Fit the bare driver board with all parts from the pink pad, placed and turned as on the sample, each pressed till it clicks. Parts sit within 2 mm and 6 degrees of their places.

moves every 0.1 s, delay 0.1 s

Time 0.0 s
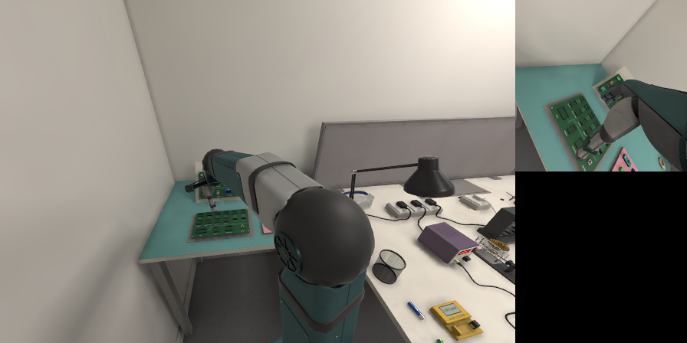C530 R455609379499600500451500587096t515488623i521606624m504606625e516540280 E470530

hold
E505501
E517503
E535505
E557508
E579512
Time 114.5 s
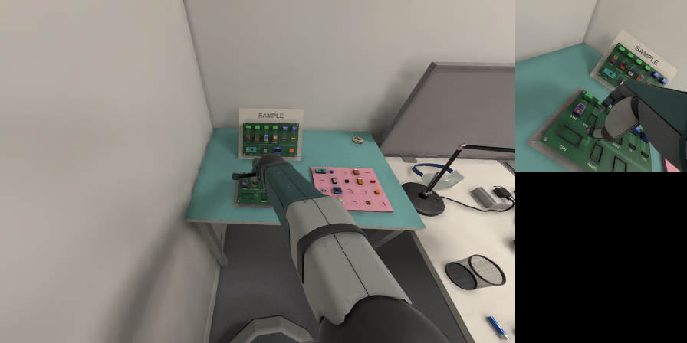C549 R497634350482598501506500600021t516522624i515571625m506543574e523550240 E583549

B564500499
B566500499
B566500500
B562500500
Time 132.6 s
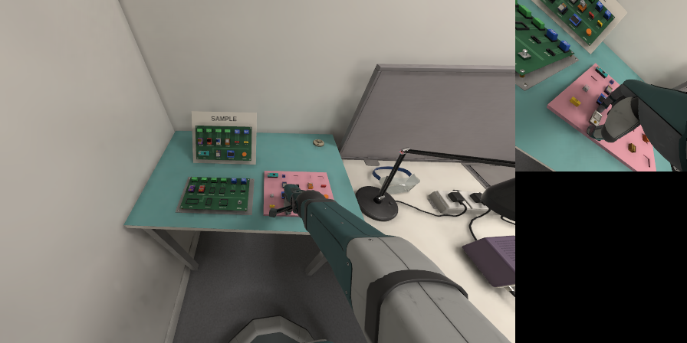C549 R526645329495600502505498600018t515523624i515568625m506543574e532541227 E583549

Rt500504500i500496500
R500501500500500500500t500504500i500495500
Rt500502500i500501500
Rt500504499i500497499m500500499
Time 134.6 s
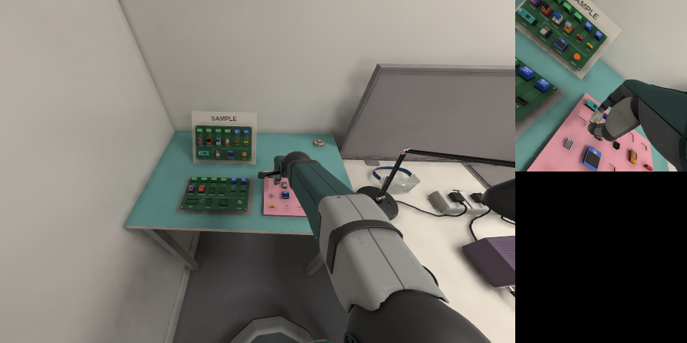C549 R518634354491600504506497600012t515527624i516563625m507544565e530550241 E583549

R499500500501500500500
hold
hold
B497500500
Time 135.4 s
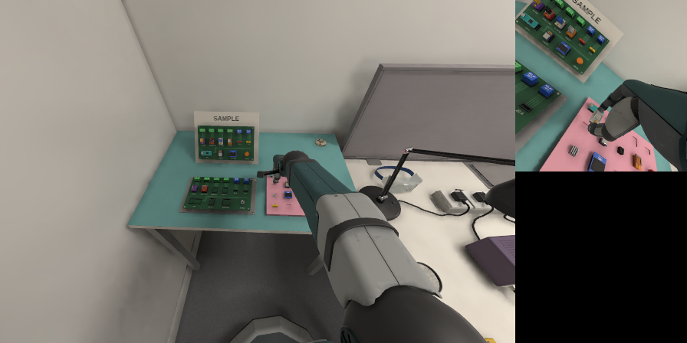C549 R517634355491599505506496600012t515527624i516563625m507544565e529551241 E583549

B443500500
B437500500
B435500500
B435500500
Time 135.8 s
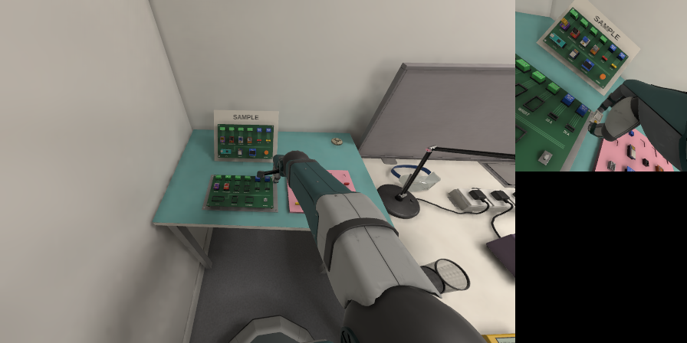C549 R517634355491599505506496600012t515527624i516563625m507544565e529551241 E583549

B440500501
B447500500
B456500500
B467500500
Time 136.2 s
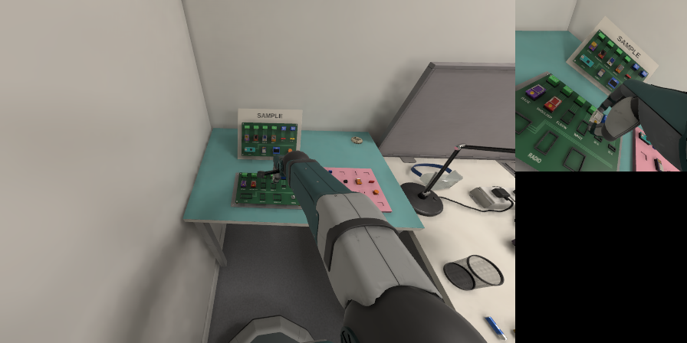C549 R518634355491599505506496600012t515527624i516563625m507544565e530551241 E583549

B481500500
hold
hold
hold
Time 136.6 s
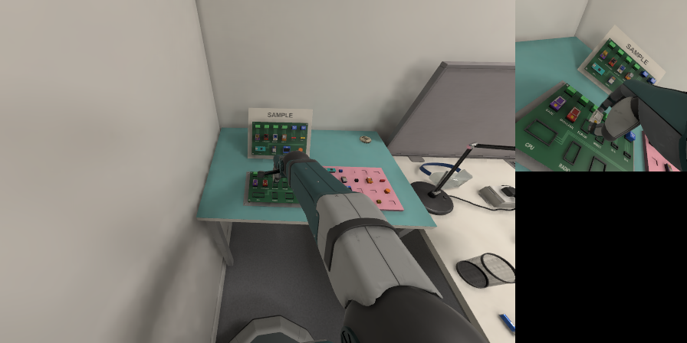C549 R518634355491599505506496600012t515527624i516563625m507544565e530551241 E583549

hold
hold
hold
R499506500494500499500
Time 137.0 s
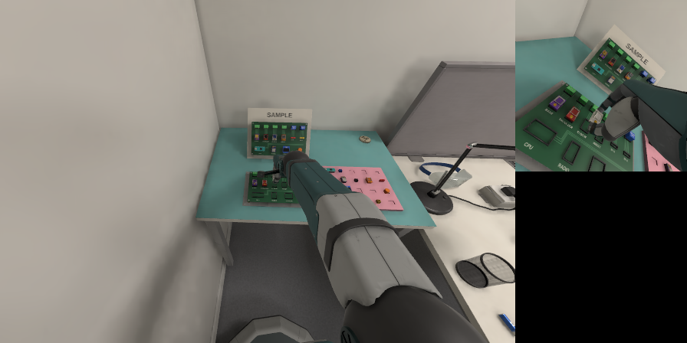C549 R517634355491599505506496600012t515527624i516563625m507544565e529551241 E583549

R499511501489499499500
R499513502492499499500
R500511501
R500507499
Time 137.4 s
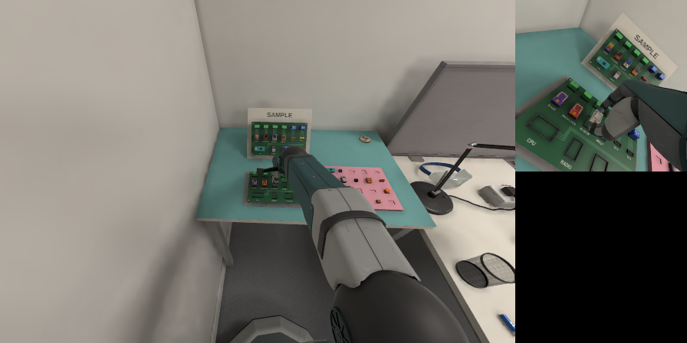C549 R517638355492600495505506600012t515527624i516563625m507544565e529554245 E583549

hold
R500501500
hold
hold
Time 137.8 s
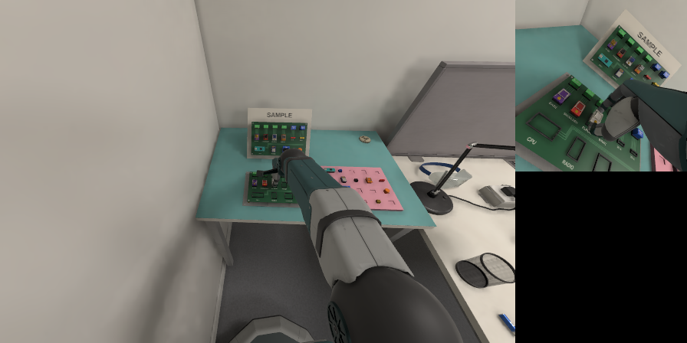C549 R517640355492600495505506600012t515527624i516563625m507544565e529555246 E583549

hold
R501503500499500500500
R502507500498501500500
R502507500
R501504500500500500500
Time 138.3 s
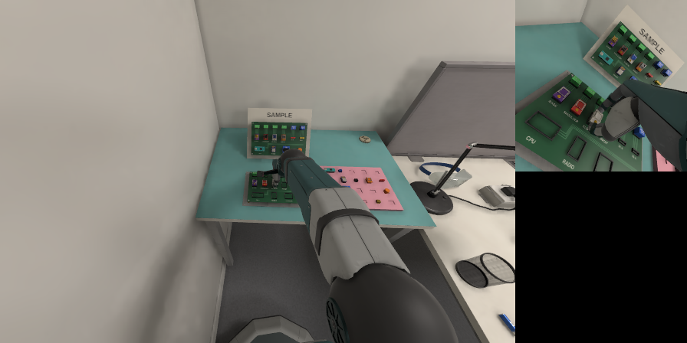C549 R518642355492599493506507600012t515527624i516563625m507544565e529556247 E583549

R500502500
hold
hold
hold
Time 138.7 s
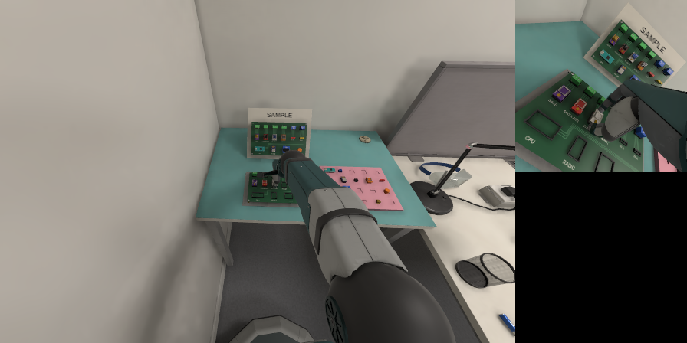C549 R518643355492599493505507600012t515527624i516563625m507544565e529556247 E583549

Rt500502500i500497499
Rt499500500i500499500
Rt500498500i500502500
Rt500496500i500505500
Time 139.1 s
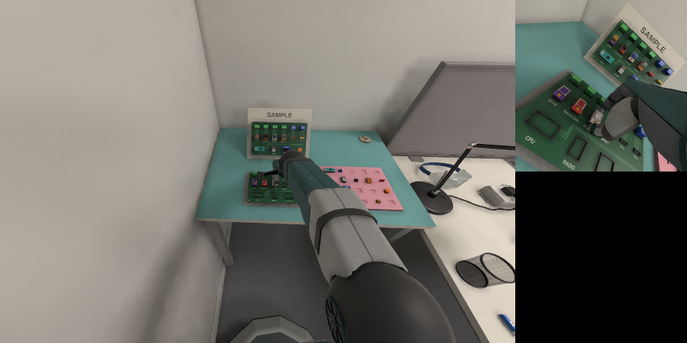C549 R518643355492599493505507600013t515526624i515563625m507544565e529556247 E583549

Ri500505500
Ri500506500m500500502
Rt501500500m500500505
Rt500500501m500500506
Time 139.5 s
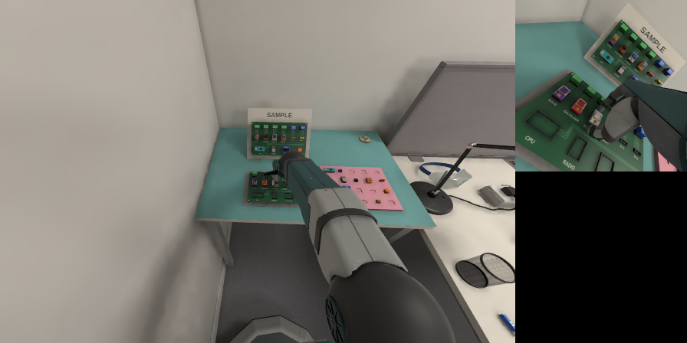C549 R518643355492599493505507600020t515522624i515570625m507544566e529556247 E583549

R500496500m500500506
R500488500m500500505
R500485494502500500500
R499490482506500501500t500500499
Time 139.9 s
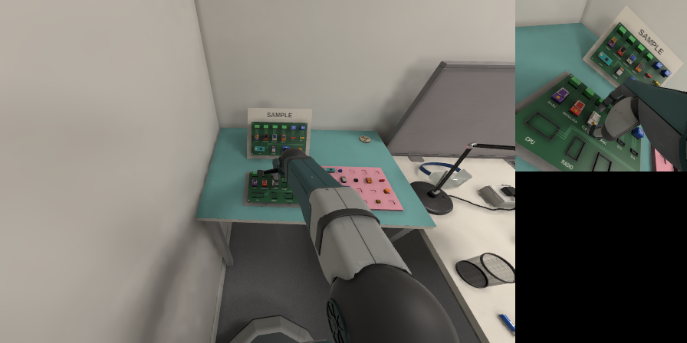C549 R518640355492599494505507600020t515522625i516571625m507543573e529556247 E583549

R499496480507500501500
R499499488
hold
R500501500
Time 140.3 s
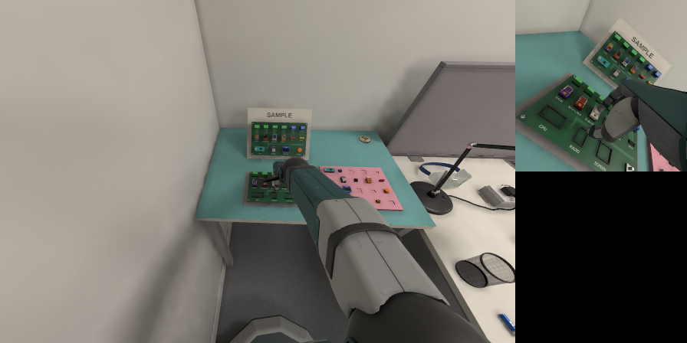C549 R517638349491600501505500600020t515522624i516571625m507543574e529550240 E583549

hold
hold
hold
R500503500
R499506499
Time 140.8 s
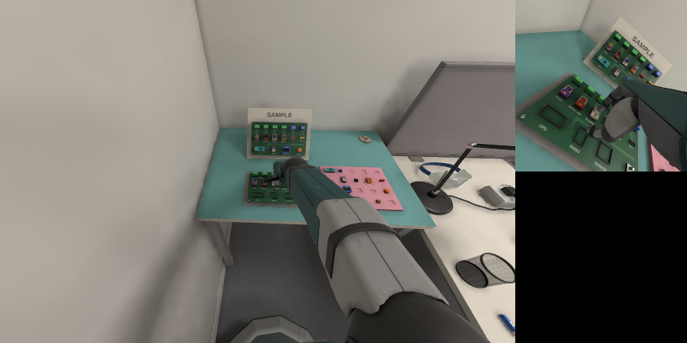C549 R517638349491600500505500600020t515522624i516571625m507543574e529550240 E583549

R499512498
R500515497
R500517497
R500518497
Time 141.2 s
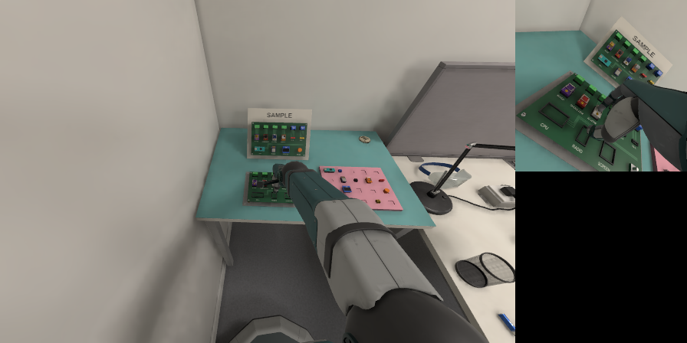C549 R517641350491600503505498600021t515522624i516572625m507543574e529550241 E583549

R500518497i499500501
R500516497
R500506498
R500495500
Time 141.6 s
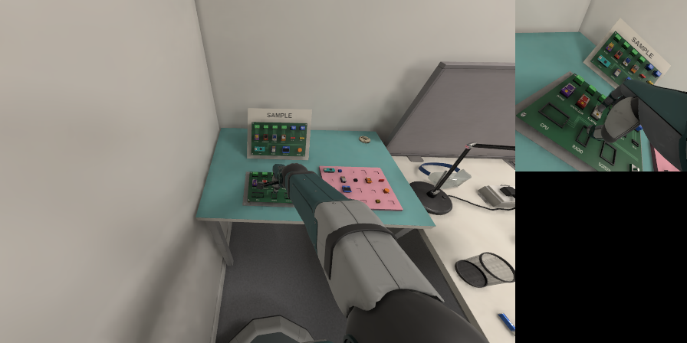C549 R517641350491599504505496600021t515522624i515572625m507543574e529550241 E583549

R500485501
R500478500
R500484499
hold
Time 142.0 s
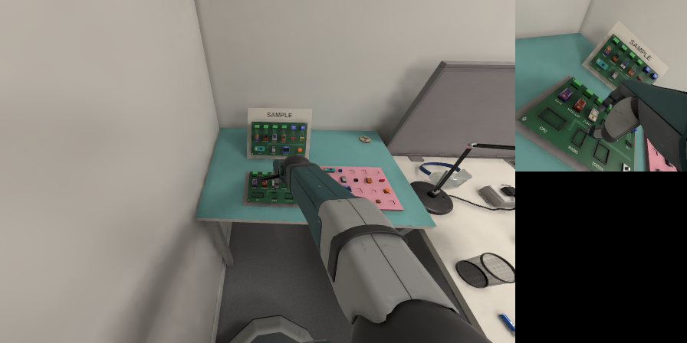C549 R517634349491600501505500600021t515522624i515572626m507543574e529549239 E583549

hold
hold
hold
B506500500
B517500500
